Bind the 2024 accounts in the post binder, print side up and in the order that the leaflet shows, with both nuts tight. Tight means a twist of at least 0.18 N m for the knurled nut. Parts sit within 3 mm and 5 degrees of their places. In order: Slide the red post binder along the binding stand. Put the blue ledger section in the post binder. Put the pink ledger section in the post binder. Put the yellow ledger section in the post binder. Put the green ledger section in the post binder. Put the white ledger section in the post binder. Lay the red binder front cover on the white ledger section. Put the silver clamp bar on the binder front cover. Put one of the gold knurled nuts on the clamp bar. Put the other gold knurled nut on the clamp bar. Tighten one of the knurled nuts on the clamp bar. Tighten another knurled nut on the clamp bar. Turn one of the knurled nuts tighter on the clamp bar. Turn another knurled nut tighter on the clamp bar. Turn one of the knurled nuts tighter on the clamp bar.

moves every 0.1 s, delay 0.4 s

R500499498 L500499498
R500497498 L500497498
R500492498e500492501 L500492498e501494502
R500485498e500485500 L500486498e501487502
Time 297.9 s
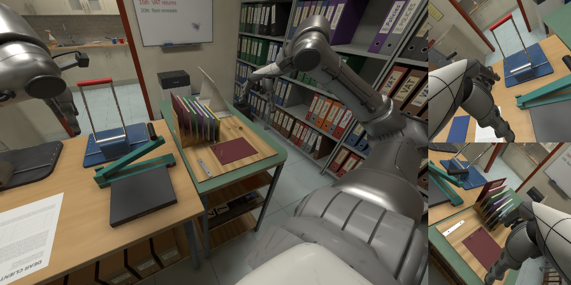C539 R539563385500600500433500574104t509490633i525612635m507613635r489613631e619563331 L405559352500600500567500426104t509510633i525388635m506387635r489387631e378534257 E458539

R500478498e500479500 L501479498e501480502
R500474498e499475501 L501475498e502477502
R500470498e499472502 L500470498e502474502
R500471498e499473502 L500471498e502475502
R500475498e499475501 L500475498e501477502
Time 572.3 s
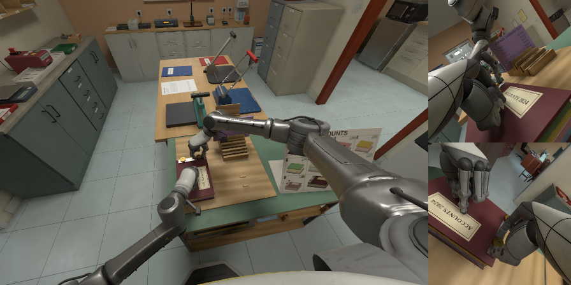C548 R483665377500600499403500475008t516534633i518569635m507547569r489546561e574589337 L482668351515582556480557421000t522452587i518448635m507453580r489457571e409642240 E490548

Rt504528489
Rt504528489
Rt504528489
R501499501500501500500t504528489
Rt504528489
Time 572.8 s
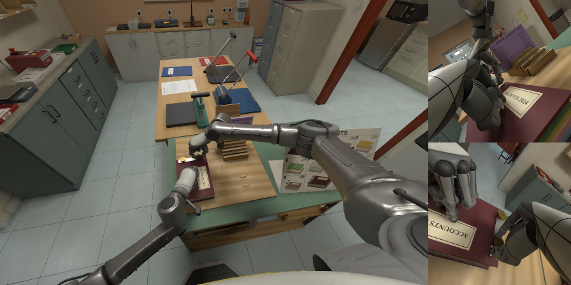C548 R483665377500600500400500500008t516534633i518569635m507548568r489547560e580591336 L482668351515582556480557421000t522452587i518448635m507453580r489457571e409642240 E490548

Rt504528489
Rt504528489
Rt504528489
Rt503521492i502478491
Rt501507498i500492498
Rt500499500i501500500
Ri501500500
Ri501500500
Rt500499500i500500499
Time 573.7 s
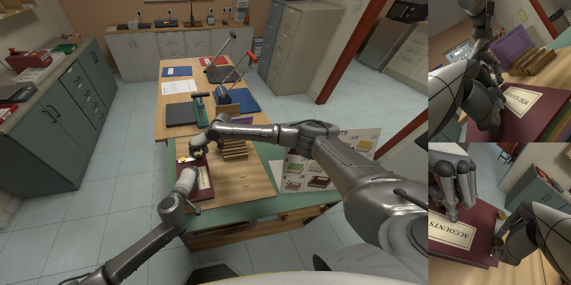C548 R483665377500600499400500500008t516534633i517569635m507548568r489547560e580591335 L482668351515582556480557421000t522452587i518448635m507453580r489457571e409642240 E490548

Rt499497500i500502500
Rt499494500i500504500m500499504r500499503
Ri499505500m500499507r500499506
Rt499496501i498505500m500498508r500499506
Ri498504500m500500507r500499506
Rm500500505r500498505
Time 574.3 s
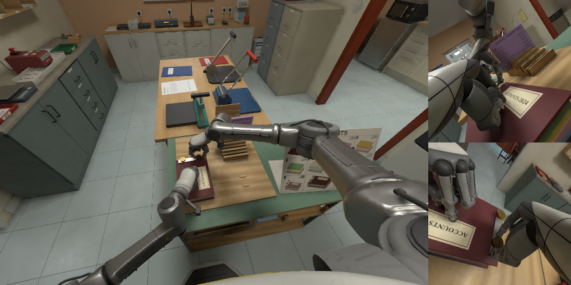C548 R483665377500600500400500500014t515531633i518573635m507548568r489546560e580591335 L482668351515582555480557421000t522452587i519448635m507453580r489457571e409642240 E490548

Ri499501500
Rm500500502r500499502
hold
hold
R500500499500492500500i500499500
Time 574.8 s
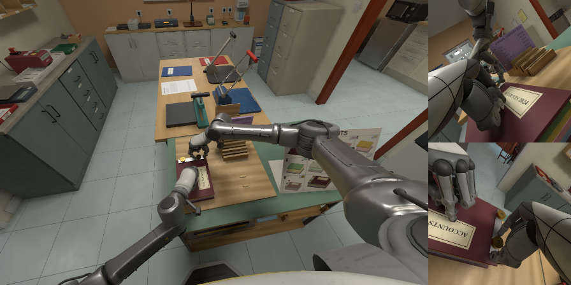C548 R483665377500600500400500500021t514525634i516578635m507547578r489544569e580591335 L482668351515582555480557421000t522452587i518448635m507453580r489457571e409642240 E490548

R500500499500484500500i500498500
R500500499500480500500
R500499499500480500500i500498500
R500499499500480500500
R500499499500482499500i501498501
R500499499500489499500
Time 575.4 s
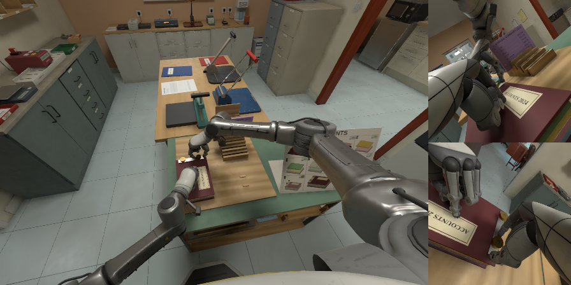C548 R483665377500600500401500486021t514525634i515578635m507547580r489543571e577590336 L482668351515582556480557421000t522452587i518448635m507453580r489457571e409642240 E490548

Ri501498500
R501500499500499500500
hold
hold
Rt500502500i499497500
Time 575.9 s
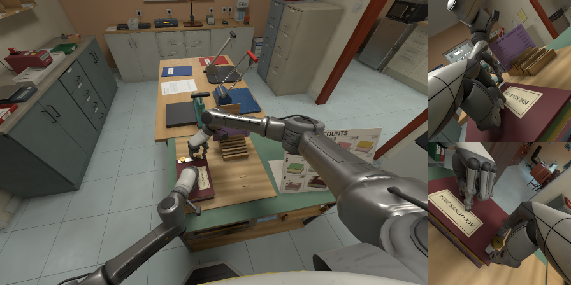C548 R483665377500600500409500458020t514525634i516577636m507547580r489543571e569589338 L482668351515582556480557421000t522452587i518448635m507453580r489457571e409642240 E490548

Rt501506500i500494500
hold
R501500499t501505500i500493500
Rt501504500i500493500
Rt501504500i500498499
Rt500501500i501495499
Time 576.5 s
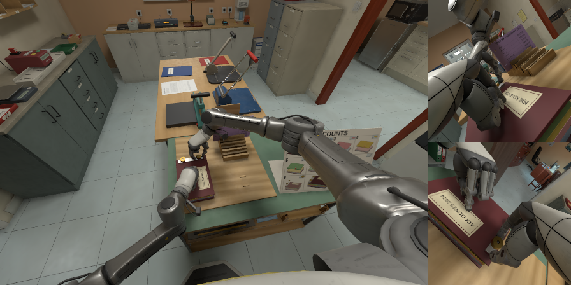C548 R483665377499600500409499458017t515527634i516575636m507547580r489543571e569589338 L482668351515582556480557421000t522452587i518448635m507453580r489457571e409642240 E490548

Rt501512496i503484495m500500499r500500499
Rt502523491i504472490m500500496r500500497
Rt503531487i506465485
Rt503531487m500500496r500500497
Rt503530488m500500497r500500497
Rt503530488m500500497r500500497
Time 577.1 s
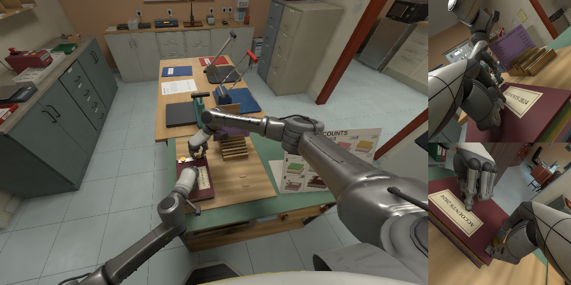C548 R483665377499600500409499458009t516533634i517570636m507547580r489543571e569589338 L482668351515582556480557421000t522452587i518448635m507453580r489457571e409642240 E490548

Rt503530487m500500497r500501497
R502500499500502499500t503530487m500500497r500501497
R502500499500508499500t503530487m500500497r500501497
R501500499501515500500t503530488m500500497r500501497
R502500499501519500500t503530488m500500497e517499498
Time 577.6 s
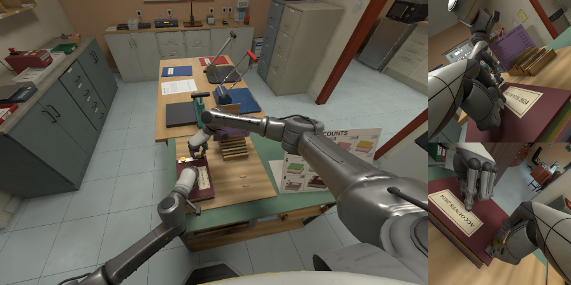C548 R483665377499600500409499458008t516534634i516569636m507547574r489543566e569589338 L482668351515582556480557421000t522452587i518448635m507453580r489457571e409642240 E490548

R502500499500521500500t503531487m500501498r500501498
R502500499500521500500t503531487m500501498r500502499
R502500499500519500500t503531487m500501499
R502500499501512500500t503531487
R502500499501505500500t503531487
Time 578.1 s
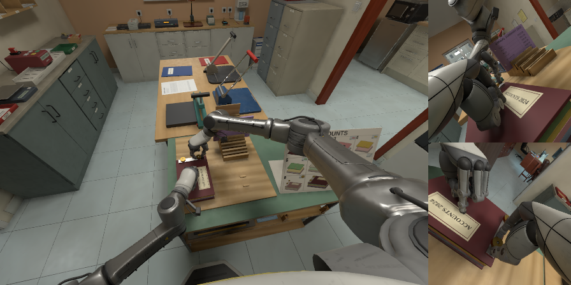C548 R483665377500600500403500475008t516534634i517569636m507547569r489545561e574589337 L482668351515582556480557421000t522452587i518448635m507453580r489457571e409642240 E490548

R502500499500502500500t503531487
Rt503531487
Rt503531487
Rt503531487
Rt503524491i504475490
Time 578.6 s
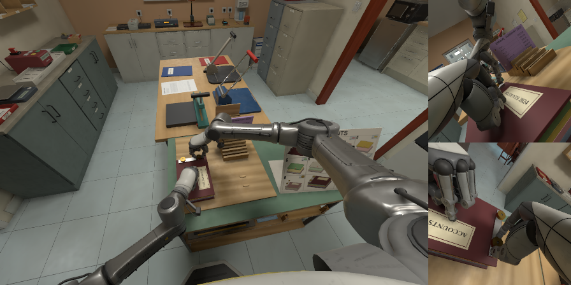C548 R483665377500600500400500499008t516534634i517569636m507548568r489547560e580590336 L482668351515582556480557421000t522452587i518448635m507453580r489457571e409642240 E490548

Rt501508498i501491498
Rt500499500i499500500
Ri499500500
Rt500499500i499500500
R501500499i500500499
Rt500497500i500502500
Rt499493500i500506499m500499504r500499503
Rt499494500i499507499m500499506r500497507
